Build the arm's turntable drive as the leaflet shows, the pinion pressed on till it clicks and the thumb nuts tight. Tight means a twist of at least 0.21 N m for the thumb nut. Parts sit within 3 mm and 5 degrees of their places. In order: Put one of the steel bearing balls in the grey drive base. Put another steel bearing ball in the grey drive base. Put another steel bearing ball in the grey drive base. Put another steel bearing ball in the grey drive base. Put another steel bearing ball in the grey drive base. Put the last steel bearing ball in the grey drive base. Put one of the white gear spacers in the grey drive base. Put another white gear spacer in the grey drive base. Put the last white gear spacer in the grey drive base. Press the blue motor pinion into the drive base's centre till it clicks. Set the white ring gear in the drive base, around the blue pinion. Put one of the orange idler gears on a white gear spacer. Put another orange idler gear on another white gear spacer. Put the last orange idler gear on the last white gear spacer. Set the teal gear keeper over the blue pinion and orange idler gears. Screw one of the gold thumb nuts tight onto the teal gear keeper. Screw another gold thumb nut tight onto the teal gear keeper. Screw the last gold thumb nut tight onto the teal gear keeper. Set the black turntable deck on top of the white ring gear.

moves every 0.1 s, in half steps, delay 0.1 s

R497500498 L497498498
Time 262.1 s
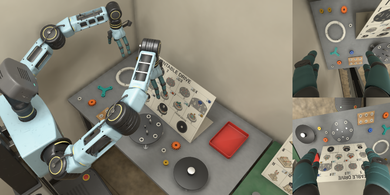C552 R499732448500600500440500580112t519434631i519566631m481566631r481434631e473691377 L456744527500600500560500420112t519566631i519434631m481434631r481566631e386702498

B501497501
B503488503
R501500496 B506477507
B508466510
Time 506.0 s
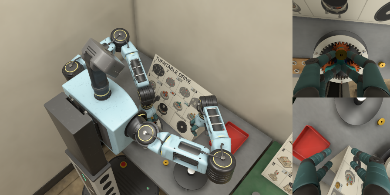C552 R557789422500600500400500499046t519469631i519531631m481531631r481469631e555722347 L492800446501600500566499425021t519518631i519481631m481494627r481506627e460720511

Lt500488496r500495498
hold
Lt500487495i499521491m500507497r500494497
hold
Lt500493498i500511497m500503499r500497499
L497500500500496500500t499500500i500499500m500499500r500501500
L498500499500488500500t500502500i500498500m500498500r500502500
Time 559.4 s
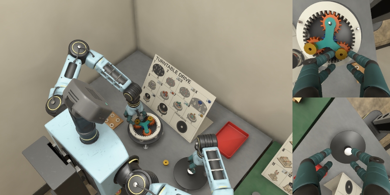C552 R550789376500600500400500498046t519469631i519531631m481531631r481469631e548722300 L476799449500600500414500449029t519522631i519477631m481478631r481522631e415711482

L486498482500360500500
L489498479500360500500
L494500478500360500500e508498499
L496500479500368500500e517498495
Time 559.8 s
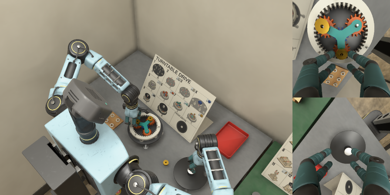C552 R550789376500600500400500498046t519469631i519531631m481531631r481469631e548722300 L474799446500600500479500402029t519522631i519477631m481478631r481523631e415711482

L500500484500406500500
L499500492500450500500
hold
hold
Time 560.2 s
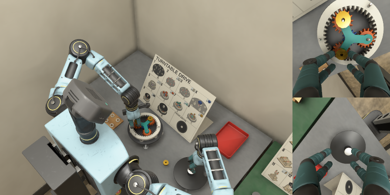C552 R550789376500600500400500498046t519469631i519531631m481531631r481469631e548722300 L474799444500600500530500404029t519522631i519477631m481478631r481523631e417710482

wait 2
L497498500500502500500t500495500i500505500m500504500r500495500
L497498500500506500500
L497498500500508500500t499500500i500505500m500504500r500495500
L496500502500510500500t500501499i500504500m500504500r500496500
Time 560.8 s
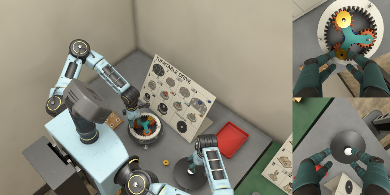C552 R550789376500600500400500498046t519469631i519531631m481531631r481469631e548722300 L474799444500600500529500404024t519520631i519480631m481480631r481520631e416710482

L498500503500518500500t500494498i500507498m500506499r500494498
L496500505500534500500t500485495i500518492m500517493r500483493
L497500510500568500500t500478491i500528485m500526486r500474486
L498498516500604500500t500478491i500530484m500523487r500476487e492500501
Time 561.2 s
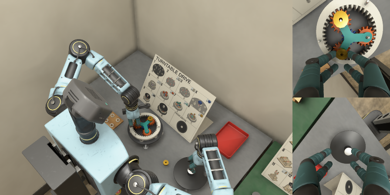C552 R550789376500600500400500498046t519469631i519531631m481531631r481469631e548722300 L473799444499600500519500402021t519520631i519483631m481488629r481512629e416711482

L502498520500626500500t500477491i500531484m500517491r500483490e494498501
L505498519500636500500t500478491m500516491e497498500
L509498517500640500500
L512498517498640499500e503502500
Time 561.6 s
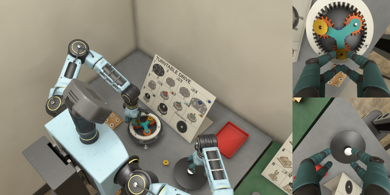C552 R550789376500600500400500498046t519469631i519531631m481531631r481469631e548722300 L474799447499600500446500416020t519518630i519483631m481494626r481505626e415711482

L516498512498640499500e508502499
L517498508500640497500e512500497
L518498504501640498500t500479491i500530484m500515491r500484491
L518498499501640498500
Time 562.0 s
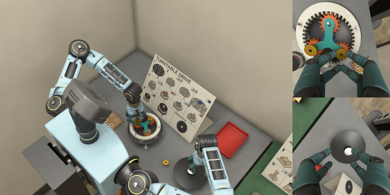C552 R550789376500600500400500498046t519469631i519531631m481531631r481469631e548722300 L477799449500600500404500472020t519518630i519483631m481494626r481505626e416711482

L518498496500640500500
L517500491500640500500t500480492m500515492r500485492e520504498
L515498487500640500500e521502496
L512498484500640500500t499481492i500530485m500514492r500486492e522498494
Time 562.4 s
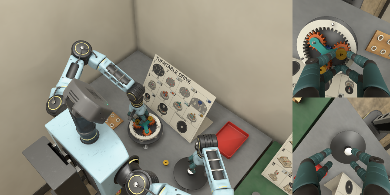C552 R550789376500600500400500498046t519469631i519531631m481531631r481469631e548722300 L480799449500600500414500551020t519518630i519482631m481494626r481505626e419712482

L508498481500640500500t499482493i500529486m500513493e518502496
L503498480500640500500i500528486r500487493e515504497
L499500479500640500500m500512493e511504499
L494500478500640500500t500483493r500488493e508504499
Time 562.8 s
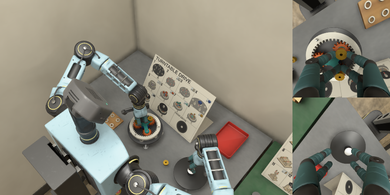C552 R550789376500600500400500498046t519469631i519531631m481531631r481469631e548722300 L483799446500600500479500598020t518518630i519482631m481494626r481505627e422712481

L490498480500640500500e507500498
L486498482500640500500t500484494i500527487m500511494r500488494e504502498
L482498484500640500500e497500500
L479498488500640500500e494498501
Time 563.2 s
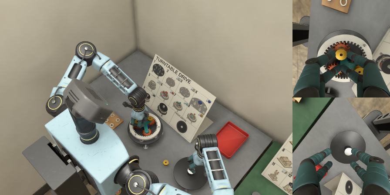C552 R550789376500600500400500498046t519469631i519531631m481531631r481469631e548722300 L482799442500600500557500582020t518518630i519482631m481494626r481505627e423713480

L476498491500640500500
L475500496500640500500
L474500500500640500500
L476500504500632500500t501484494m500510495r500489494e481496505
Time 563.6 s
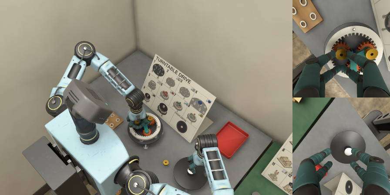C552 R550789376500600500400500498046t519469631i519531631m481531631r481469631e548722300 L478800440500600500600500503020t518518631i519482631m481494627r481505627e421713481

L483498505500594500500
L489498504500550500500
Li499526488
hold
